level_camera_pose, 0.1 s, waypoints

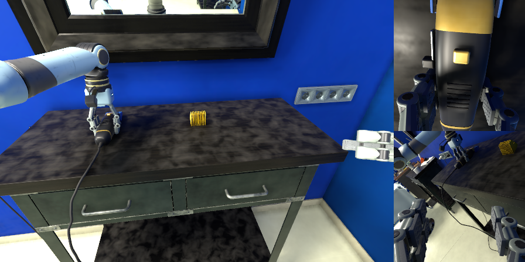R 282 214 289, -91 15 39, 40 55 73, 73. L -291 349 548, -2 99 -10, 99 3 15, 44. Camera 362, 0 54 84, 100 0 0
R570553322409515539540555573073 L427587387498599490599503515044

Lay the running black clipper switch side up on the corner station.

R570553322409515539541554573073 L427587387498600491599503515078
